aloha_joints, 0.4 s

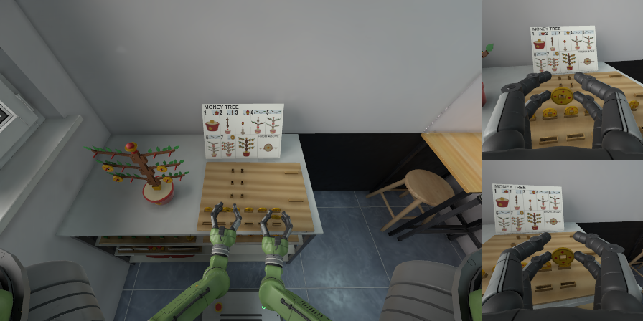R joints -51 -29 1 93 60 73 4, 410 -138 145, 98 -17 -7, -16 -99 5, 34, tips 18 -25 147, 18 25 147, -18 26 147, -18 -26 147. L joints -47 -35 23 77 55 52 16, 441 53 148, 99 -10 -7, -10 -99 -5, 34, tips 18 25 147, 18 -25 147, -18 -26 147, -18 26 147. Torso joints 810. Base. Head 0 52. Camera 106 0 890, 61 0 -79, 0 -100 0
[-0.815, -0.619, 0.406, 1.345, 0.954, 0.908, 0.280, 0.27, 0.018, 0.025, 0.147, 0.018, -0.025, 0.147, -0.018, -0.026, 0.147, -0.018, 0.026, 0.147, -0.885, -0.512, 0.024, 1.617, 1.044, 1.267, 0.067, 0.27, 0.018, -0.025, 0.147, 0.018, 0.025, 0.147, -0.018, 0.026, 0.147, -0.018, -0.026, 0.147, 0.810, 0.000, 0.000, 0.000, 0.000, 0.909]

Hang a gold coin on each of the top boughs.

[-0.804, -0.623, 0.403, 1.350, 0.945, 0.898, 0.296, 0.27, 0.018, 0.025, 0.147, 0.018, -0.025, 0.147, -0.018, -0.021, 0.145, -0.018, 0.021, 0.145, -0.898, -0.508, 0.026, 1.614, 1.047, 1.280, 0.053, 0.27, 0.018, -0.025, 0.147, 0.018, 0.025, 0.147, -0.018, 0.020, 0.146, -0.018, -0.020, 0.145, 0.810, 0.000, 0.019, 0.000, -0.001, 0.909]
